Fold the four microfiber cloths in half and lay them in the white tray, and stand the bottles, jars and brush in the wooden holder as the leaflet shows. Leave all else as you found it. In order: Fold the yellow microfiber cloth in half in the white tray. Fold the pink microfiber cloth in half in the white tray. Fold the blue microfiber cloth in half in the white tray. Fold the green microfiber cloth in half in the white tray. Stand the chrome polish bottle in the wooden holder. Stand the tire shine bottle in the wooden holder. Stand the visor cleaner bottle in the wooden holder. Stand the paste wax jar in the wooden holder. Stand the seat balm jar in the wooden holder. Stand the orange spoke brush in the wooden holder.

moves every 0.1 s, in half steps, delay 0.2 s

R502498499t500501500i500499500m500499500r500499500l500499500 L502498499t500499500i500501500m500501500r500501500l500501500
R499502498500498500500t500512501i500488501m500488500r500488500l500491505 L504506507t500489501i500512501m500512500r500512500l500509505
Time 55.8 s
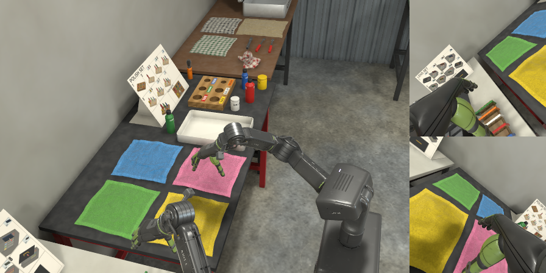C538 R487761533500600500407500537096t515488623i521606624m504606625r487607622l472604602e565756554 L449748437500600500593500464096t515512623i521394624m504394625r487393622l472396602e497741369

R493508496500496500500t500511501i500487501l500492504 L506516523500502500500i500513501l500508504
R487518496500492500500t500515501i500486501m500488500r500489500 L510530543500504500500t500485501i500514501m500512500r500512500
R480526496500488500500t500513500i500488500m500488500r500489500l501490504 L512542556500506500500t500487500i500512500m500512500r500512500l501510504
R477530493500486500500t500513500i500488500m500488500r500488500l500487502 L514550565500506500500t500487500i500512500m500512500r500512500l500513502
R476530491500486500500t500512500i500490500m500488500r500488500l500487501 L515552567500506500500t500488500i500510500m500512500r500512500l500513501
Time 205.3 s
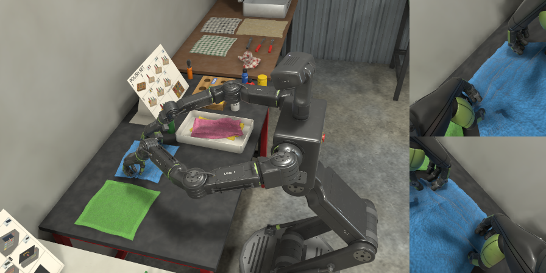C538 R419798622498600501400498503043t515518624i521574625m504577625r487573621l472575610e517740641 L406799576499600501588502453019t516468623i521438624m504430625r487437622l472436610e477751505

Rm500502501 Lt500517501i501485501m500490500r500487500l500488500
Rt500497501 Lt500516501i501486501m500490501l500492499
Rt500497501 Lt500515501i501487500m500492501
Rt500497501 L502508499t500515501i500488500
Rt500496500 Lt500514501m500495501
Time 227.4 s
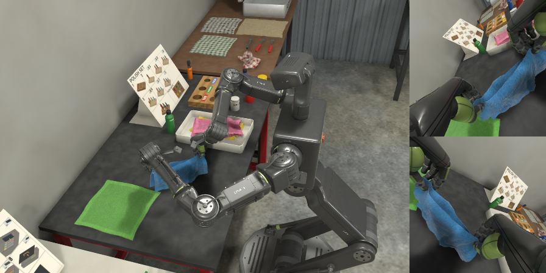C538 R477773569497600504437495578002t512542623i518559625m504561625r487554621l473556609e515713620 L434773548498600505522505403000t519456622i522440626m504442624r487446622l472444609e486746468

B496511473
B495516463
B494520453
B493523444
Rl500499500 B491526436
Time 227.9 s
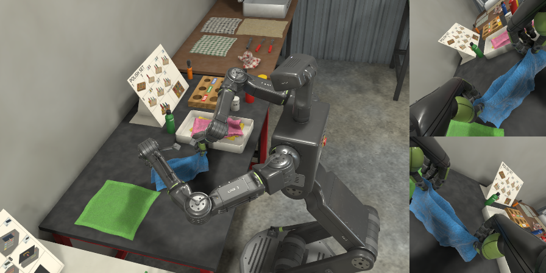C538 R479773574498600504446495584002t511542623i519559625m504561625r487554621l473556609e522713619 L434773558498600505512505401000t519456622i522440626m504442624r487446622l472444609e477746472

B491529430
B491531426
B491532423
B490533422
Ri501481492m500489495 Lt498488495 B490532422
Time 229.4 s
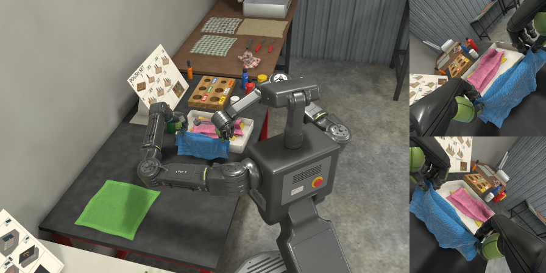C538 R502773595501600505512495599002t509542622i518558625m504561626r487555622l473555609e565713603 L458773611502600505446505416000t520456622i522439626m504443624r487446622l472444609e436746518

B517483501
B527473500
B531468499
B530469499
B522477500
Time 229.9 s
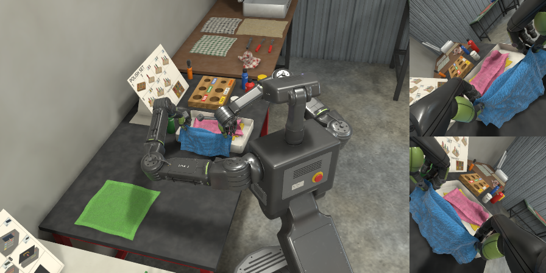C538 R508773608501600505512495599002t509542622i518558625m504561626r487555622l473555609e571713616 L463773625502600505445505416000t520456622i522439626m504443624r487446622l472444609e441746532

L496494486502500501500 B510489501
hold
hold
R499498496
hold
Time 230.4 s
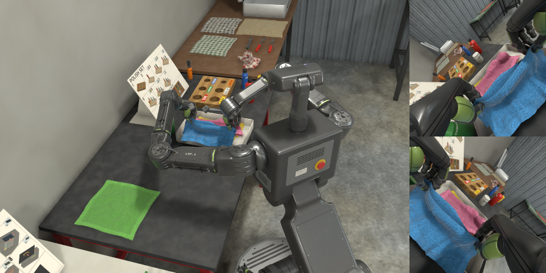C538 R510772615501600505512495599002t509542622i518558625m504561626r487555622l473555609e572712623 L465772631501600506446506416000t520456622i522439626m504443624r487446622l472444609e444746538

hold
hold
hold
hold
hold
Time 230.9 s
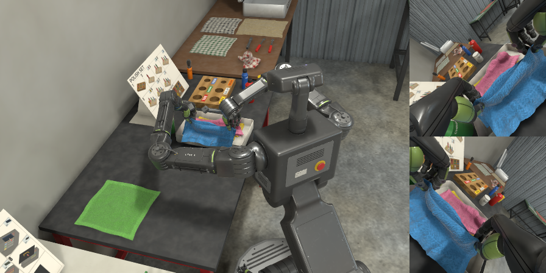C538 R510773616501600505512495599002t509542622i518558625m504561625r487555622l473555609e573713624 L466773633502600505445505416000t520456622i522439626m504443624r487446622l472444609e444746539

hold
R504502507 L504502507
R505506512 L505506512
R507512517 L507510517
R506514521e508526515 L508512521
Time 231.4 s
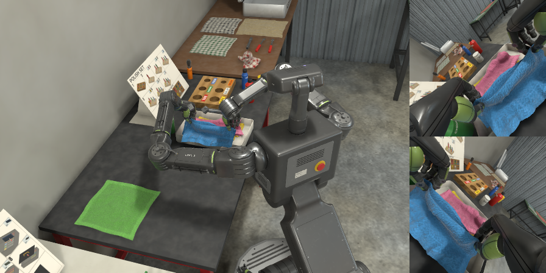C538 R510774617501600505512495599002t509542622i518558625m504561626r487555622l473555609e573713624 L466774634502600505445505416000t520456622i522439626m504443624r487446622l472444609e444747540

R508514523e511538520 L507514525
R507514525 L507514525
R509516526 L508514523
R510516524 L510514524
R510514522e509496505 L510514524
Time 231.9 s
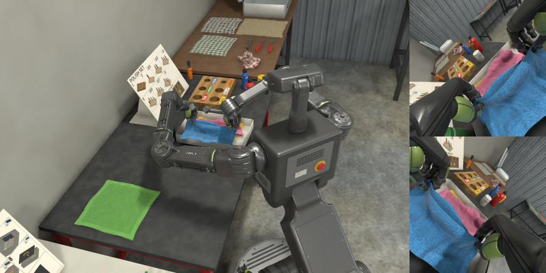C538 R512778624501600505512495599002t509542622i518558625m504561626r487555622l473555609e576719628 L467778640502600505445505416000t520456622i522439626m504443624r487446622l472444609e447748546

R510514524 L510514524
R510514524 L510514524
R512516524 L512514524
R512514524 L512514524
R512514522 L512514522
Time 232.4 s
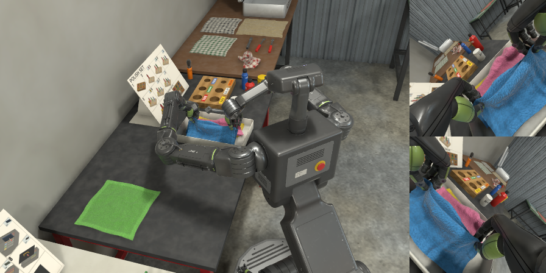C538 R514783631501600505512495599002t509542622i518558625m504561626r487555622l473555609e580720630 L469783647502600505445505416000t520456622i522439626m504443624r487446622l472444609e450750552

R512514522 L512514522
R512516522 L510516522
R512516522 L512516522
R510514522 L512514522
R509510519 L509510517
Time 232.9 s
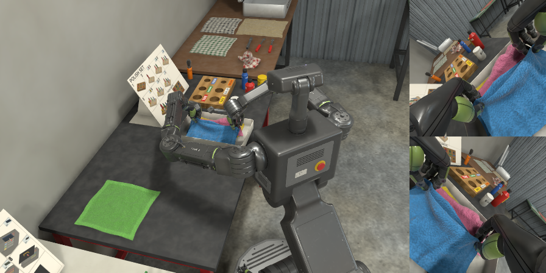C538 R516788637501600505512495599002t509542622i518558625m504561626r487555622l473555609e583722633 L472788654502600505445505416000t520456622i522439626m504443624r487446622l472444609e454752558

R507508512 L507508512
R505504506
hold
L502496499
hold
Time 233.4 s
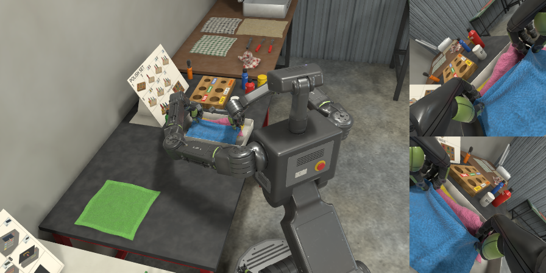C538 R517790640501600505512495599002t509542622i518558625m504561626r487555622l473555609e585723634 L473790657502600505445505416000t520456622i522439626m504443624r487446622l472444609e456752561

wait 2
Rt509526487i501484494m501491496r500500499l500502500 Lt497491496i499510496m500501499r500498500l500498500
Rt507507496i502497498m500500498r500508500l499508501 Lt496504500i499500499m500494501r500491500l500492501
Rt506485501i502511500m500510499r500512500l499517501 Lt496519502i500490499m500486501r500483500l499486501
Rt505477502i502516500m500513500r500517500l500518500 Lt496525502i500487500m500486501r500486500l499484500
Rt504475502i501517500m500513500l501511500 Lt497523502i500487500m500488501r500490500l501491499
Rt501485501i501509500m500506500r500508499l501507499 Lt499511501i500493501r500493500l501492499
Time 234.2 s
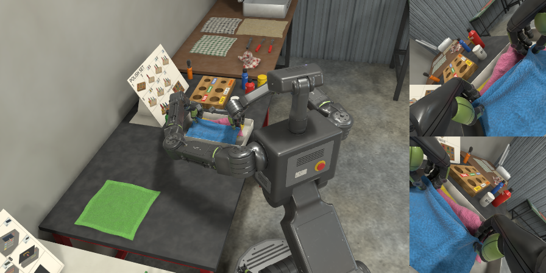C538 R517790640501600505512495599020t515532623i521566625m504569625r487566622l472570610e585723634 L473790657501600505445505416023t516470624i521432625m504431625r487432622l472431610e456752561

Rt500496500 Li500498500
Ri500499500m500499500
Rr500501500
hold
R504494499 L504496501
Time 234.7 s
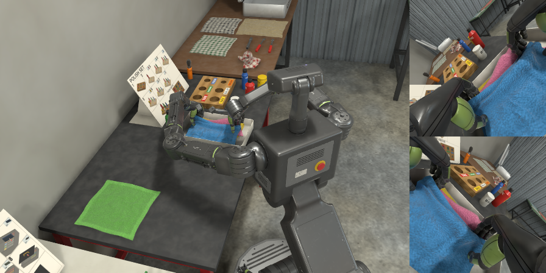C538 R517790640501600505512495599040t515519624i521574625m504574625r487575621l472576609e585723634 L473790657501600505445505416040t515481625i521425625m504426626r487425622l473424609e456752561

R504492501 L504492501
R505488504 L505486504
R505482506 L505482504
R505478506 L505478504
R505476506 L505476506
R505480504 L505480504
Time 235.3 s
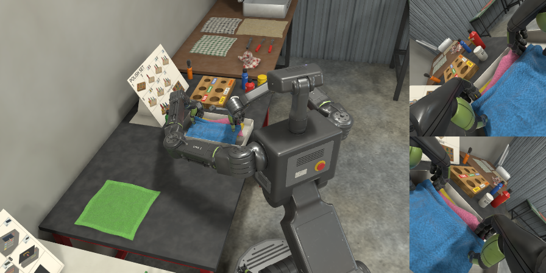C538 R518787641501600505512495599040t515519624i521574625m504574625r487575621l472576609e586721634 L473787658501600505445505416040t515481625i521425625m504425626r487425622l473424609e457751562

R504490501 L504488501
hold
hold
hold
L503500497
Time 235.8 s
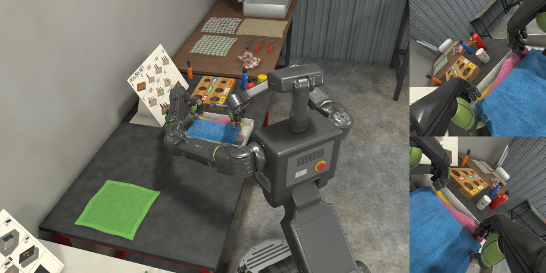C538 R518785642501600505512495599040t515519624i521574625m504574625r487575621l472576609e587720634 L473784659501600505445505416040t515481625i521425625m504425626r487425622l473424609e457750563

L502502492
L501504490
L501504490
L502504488
L503504489
L503504490
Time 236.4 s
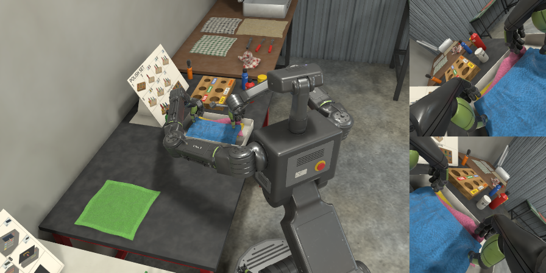C538 R518785642501600505512495599040t515519624i521574625m504574625r487575621l472576609e587720634 L473786657501600505445505416040t515481625i521425625m504425626r487425622l473424609e456751561

L503504490
L502504488501500498500
L502504488
L503504490
L502506492
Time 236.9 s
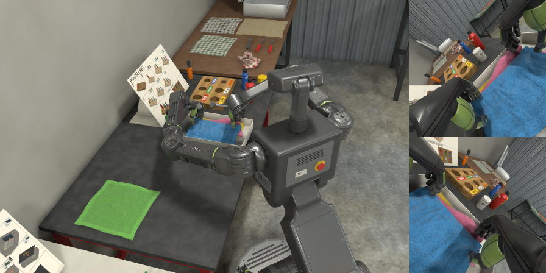C538 R518785642501600505512495599040t515519624i521574625m504574625r487575621l472576609e587720634 L473788654502600506445506416040t515481625i521425625m504425626r487425622l473424609e454752558

L504508495
L504508495
L503506497
L501504496
L502504499
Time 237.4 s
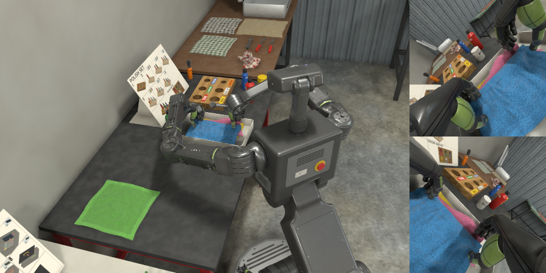C538 R518785642501600505512495599040t515519624i521574625m504574625r487575621l472576609e587720634 L473790653502600506445506416040t515481625i521425625m504425626r487425622l473424609e453754557

L502504499
L502502499
L502500499e499494502
L502500499
hold
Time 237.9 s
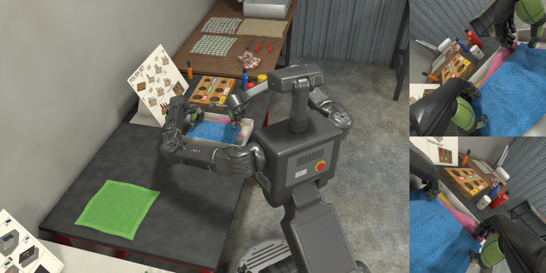C538 R518785642501600505512495599040t515519624i521574625m504574625r487575621l472576609e587720634 L473792652503600506445506416040t515481625i521425625m504425626r487425622l473424609e453754556

hold
hold
L503498503
L504500507
L507498511
L507498511
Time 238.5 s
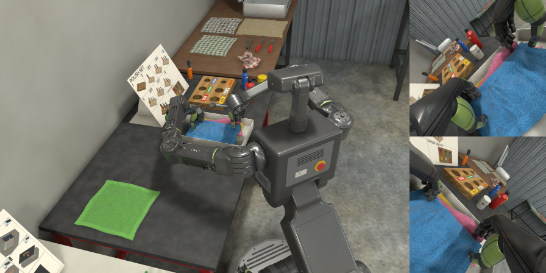C538 R518785642501600505512495599040t515519624i521574625m504574625r487575621l472576609e587720634 L473792653502600506445506416040t515481625i521425625m504425626r487425622l473424609e454754557

L506498508
L506498508
L508496509
L506496508
L505498506
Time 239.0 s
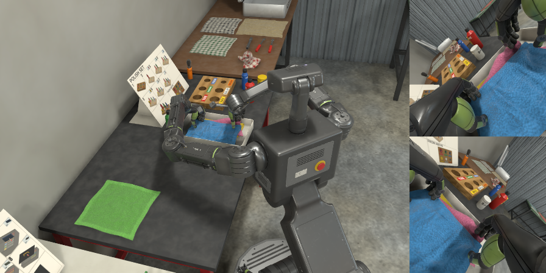C538 R518785642501600505512495599040t515519624i521574625m504574625r487575621l472576609e587720634 L474792656502600506445506416040t515481625i521425625m504425626r487425622l473424609e456754560

L505498506
hold
hold
hold
hold
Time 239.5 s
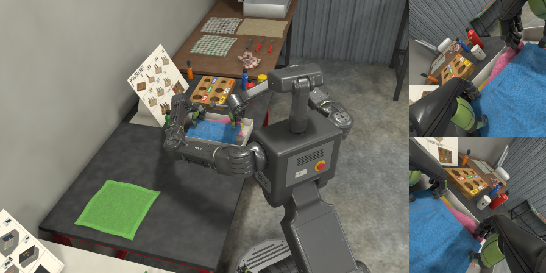C538 R518785642501600505512495599040t515519624i521574625m504574625r487575621l472576609e587720634 L475792657502600506445506416040t515481625i521426625m504425626r487425622l473424609e456753561

hold
L502496499499500502500
L501492496497500503500
L502488494495500503500
L502488492495500503500
L501492490
L500494487
L500496487
